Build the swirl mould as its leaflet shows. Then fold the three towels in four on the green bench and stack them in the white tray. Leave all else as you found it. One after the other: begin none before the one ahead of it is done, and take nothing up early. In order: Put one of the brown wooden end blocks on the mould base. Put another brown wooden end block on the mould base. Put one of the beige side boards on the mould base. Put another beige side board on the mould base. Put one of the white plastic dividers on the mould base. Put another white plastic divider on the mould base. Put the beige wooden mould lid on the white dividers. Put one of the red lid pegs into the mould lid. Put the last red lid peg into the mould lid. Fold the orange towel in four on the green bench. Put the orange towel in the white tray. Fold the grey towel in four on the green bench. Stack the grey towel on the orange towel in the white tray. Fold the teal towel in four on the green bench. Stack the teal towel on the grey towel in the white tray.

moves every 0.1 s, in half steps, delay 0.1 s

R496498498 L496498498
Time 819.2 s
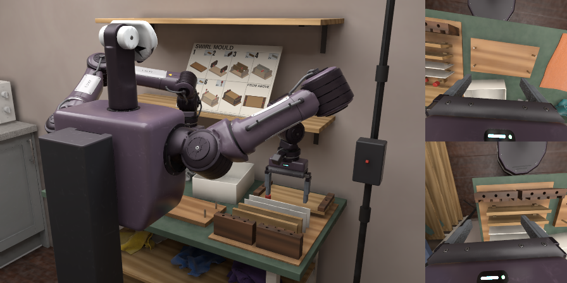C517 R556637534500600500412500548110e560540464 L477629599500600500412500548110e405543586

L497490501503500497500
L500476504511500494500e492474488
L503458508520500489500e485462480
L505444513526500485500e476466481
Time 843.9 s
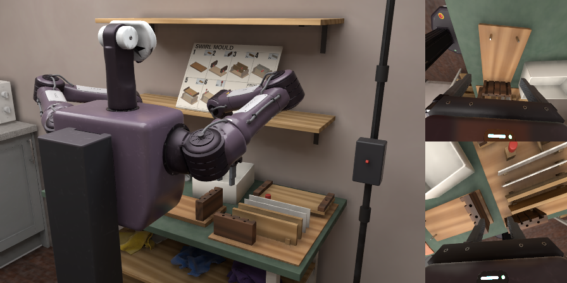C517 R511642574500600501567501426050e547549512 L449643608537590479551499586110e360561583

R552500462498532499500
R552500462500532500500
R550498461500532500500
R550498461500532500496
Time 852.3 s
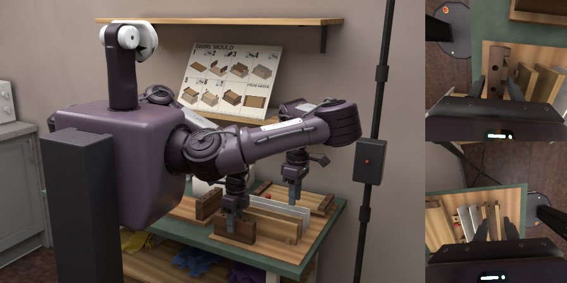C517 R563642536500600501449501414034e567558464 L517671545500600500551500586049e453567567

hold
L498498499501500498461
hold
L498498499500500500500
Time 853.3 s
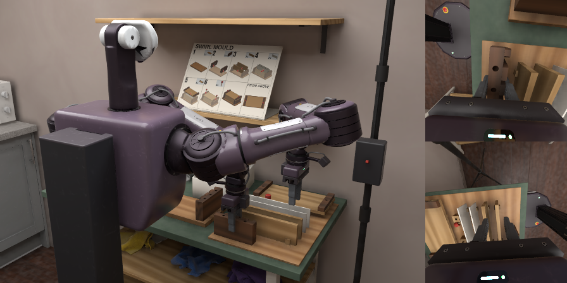C517 R563642536500600501449501414034e567558464 L517671545500600500551500586031e453567567

L496432500
L494418499
L483414510500504500500
L470422518500506500500
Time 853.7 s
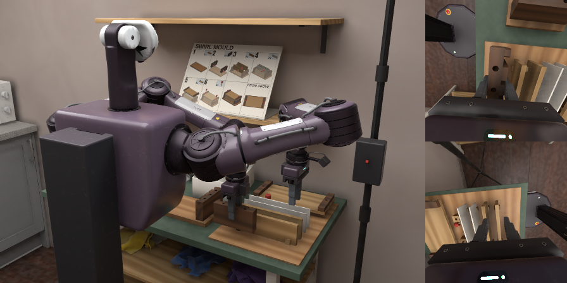C517 R563642536500600501449501414034e567558464 L516660545500600500551500586031e450560568

L456440531500510500500e457458523
L446460539500514500500e450466528
L443478545500522500500e447476531
L442490547500530500500e448482530
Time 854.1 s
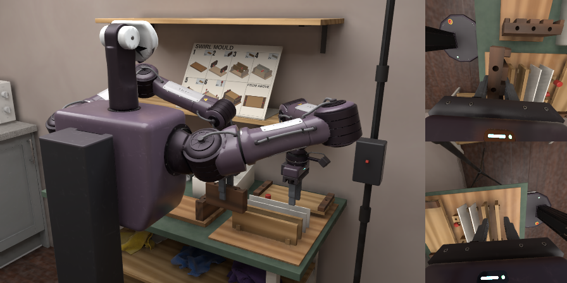C517 R563642536500600501449501414034e567558464 L508644552500600500557499582031e440550574

L438496551499532502500e447484527
L437498555499532502500
L438496558500532500500
L435496559500532500500
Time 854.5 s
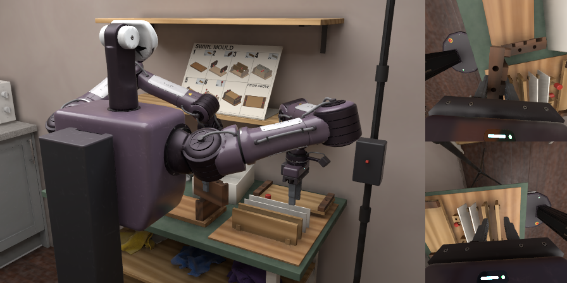C517 R563642536500600501449501414034e567558464 L495643564500600500575500566031e427546581

L435498559500532500500
L437498560502532501500e443486510
L440498557502532501500e447486505
L444496552500532500500e450490504
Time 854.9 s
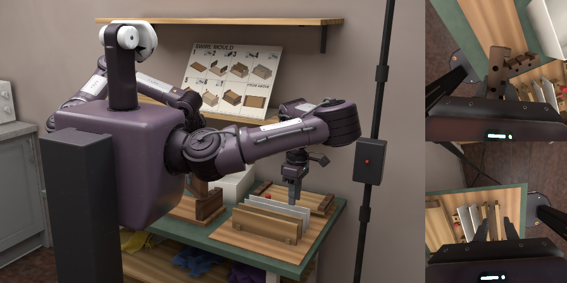C517 R563642536500600501449501414034e567558464 L483643576500600500588500547031e412544585

L448498549500532500500e455492504
L450498548500532500500e460494502
L454500545500532500500e465494500
L456502542502532501500e469498502
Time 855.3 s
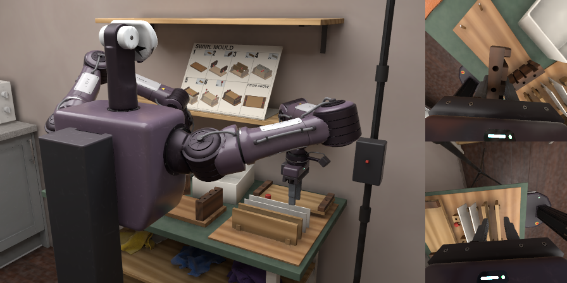C517 R563642536500600501449501414034e567558464 L470643589500600500598500521031e401541585

L457502542503532499500e466512507
L458504541500532500500e463528514
L458506541500532500500e466530513
L458508541500534500500
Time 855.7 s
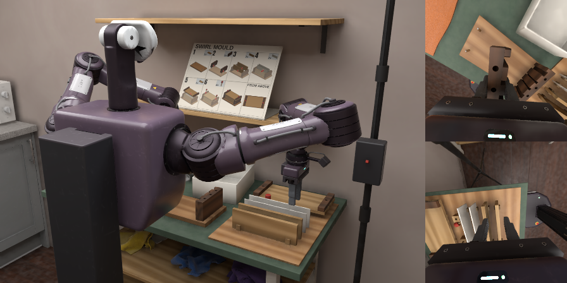C517 R563642536500600501449501414034e567558464 L460644598500600500600500496031e392544587

L459510539502534501500
L461510535502532501500e475522507
L461512535500532500500
L458518536500532500500e476524505
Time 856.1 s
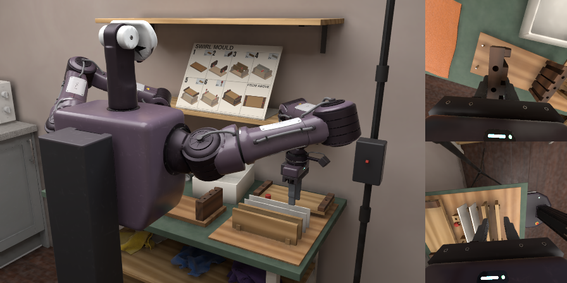C517 R563642536500600501449501414034e567558464 L453646607500600500596500473031e385548588

L461526533500526500500e479532508
L466534527500518500500
L474534519502512501500e492526508
L483526510502508501500e490528507
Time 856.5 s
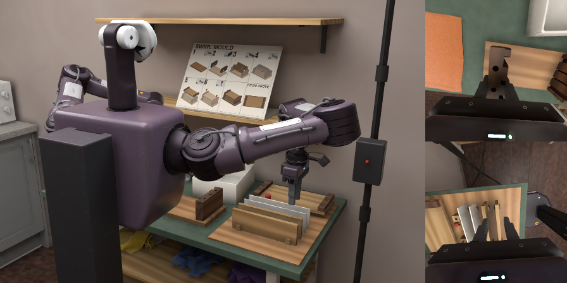C517 R563642536500600501449501414034e567558464 L444651614500600500588500453031e380554589

L492512503
hold
L499496497
hold
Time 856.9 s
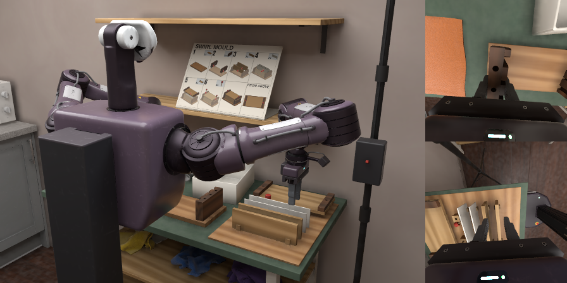C517 R563642536500600501449501414034e567558464 L441657617500600500586501449031e378557590

hold
hold
hold
L499498497
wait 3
L499500497499500497500
L498504499
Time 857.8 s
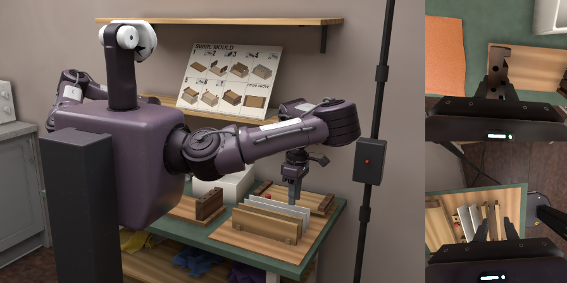C517 R563642536500600501449501414034e567558464 L442656616500600500586500449031e378557590

L496508498
L496508498
L498508499
L498508499
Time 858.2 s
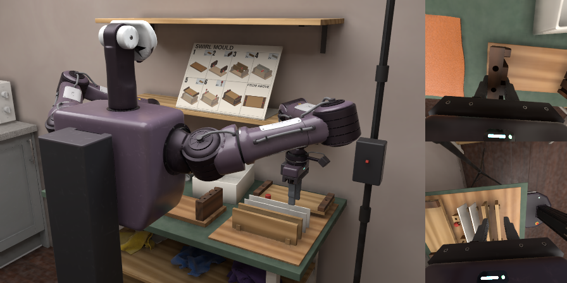C517 R563642536500600501449501414034e567558464 L441659617501600500586499449031e378558590

L499510497
L499510497
L498508499
L499508497
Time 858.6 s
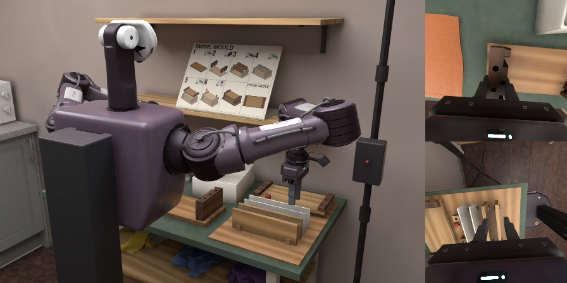C517 R563642536500600501449501414034e567558464 L441661617500600500586500449031e379560590

L499508497
L499508497
L499508497
L499508497
